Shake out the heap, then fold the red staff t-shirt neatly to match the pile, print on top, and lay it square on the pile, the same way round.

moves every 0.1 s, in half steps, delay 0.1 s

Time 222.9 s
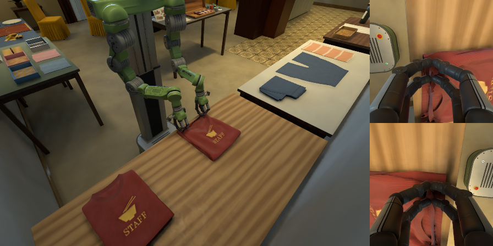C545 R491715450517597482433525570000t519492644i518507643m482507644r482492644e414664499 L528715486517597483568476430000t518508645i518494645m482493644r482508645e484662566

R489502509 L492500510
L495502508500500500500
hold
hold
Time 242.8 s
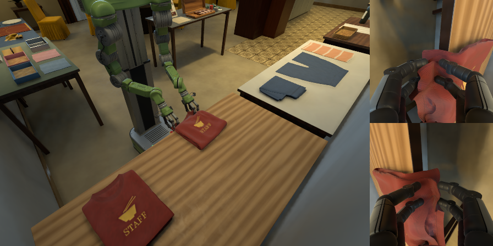C545 R476726466546574452449567554032t518473645i518521644m482520644r482476645e379669530 L514726499547575452551433446022t518522644i518484643m482483643r482516643e456668600

R502492499t501491501i500510501m500510501r500489501 L501492497t500507501i500489502m500490501r500513502
R503494498t501496500i500503500m500503500r500493500 L502492496i500496500m500496500
R502496496t501493500i500505500m500505500r500491500 L502494496t500509500i500491500m500491500r500515501
R502494496t500500499i500501500m500501500r500495500 L503496498t500502500i500497500m500497500r500509501
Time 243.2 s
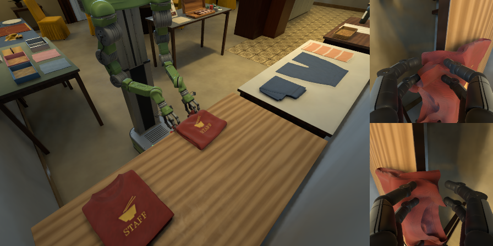C545 R477724466546574452449567554054t519464647i518534647m482534647r482465647e379669530 L514724499547574452551433446046t518531646i518470647m482470646r482530646e456668599

R502494499t500502500 L503494498t500506500i500493500m500493500r500512500
R502494499t499506500i500492499m500492499r500507500 L503494498t500502500i500498500m500498500r500506500
R502494499t500514498i500478495m500478495r500523496 L503494498r500503500
R502494496t500525492i500464487m500464487r500538488 L501494497t500497500i500502500m500502500r500498500
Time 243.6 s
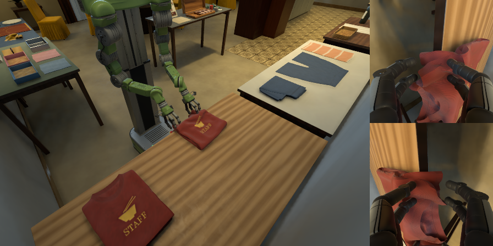C545 R477723465546574452449567554055t519465646i518535647m482535647r482462647e380669529 L515723498547575452551433446056t518536646i518464646m482464646r482541647e457668599

R502494496t500528490i500463484m500463484r500539484 L501494497r500496500
R503494498t500518493i500478490m500478490r500523490 L502494496t500496500i500505500m500504500r500493500
R503494498t500503500i500497500m500493498r500507498 L503494498i500504500r500495500
R503496498t500494504i500510506m500507505r500495504 L503494498t500496500i500505500m500505500r500495500
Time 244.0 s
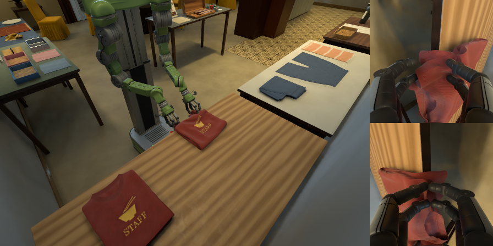C545 R478722464546574452449567554000t519489640i518503637m482507639r482491639e381669529 L515722497547575452551433446052t518534646i518465646m482465646r482539647e457668598

R502496496t500486506i500522509m500519507r500484507 L502494496r500495500
R502494496t500489505m500517507 L502494496t500495500i500505500m500505500r500495500
R501494497t500493503m500513504 L502496496m500504500r500495500
R501494497t500500501i500503501m500502501r500496501 L502496499t500496500i500505500m500505500r500495500
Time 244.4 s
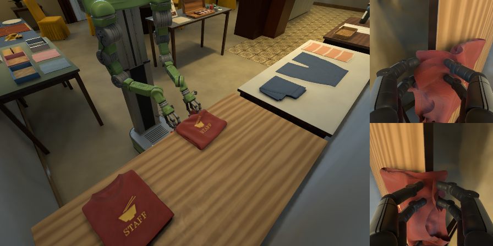C545 R479721463546574452448567554027t519478646i518520645m482521646r482480645e382669529 L516721496547575452551433446043t518529646i518470647m482470646r482532647e457668597

R503496498t500501500r500498501 L502496499t500497500m500504500r500495500
R503496498t500503500i500498501m500497500r500501501 L502496499t500496500i500505500m500505500r500495500
R502496499t500505498i500494498m500493498r500506498 L503496498r500495500
R501496497t500514495i500482493m500481493r500519493 L502496496t500495499i500508498m500508498r500491498
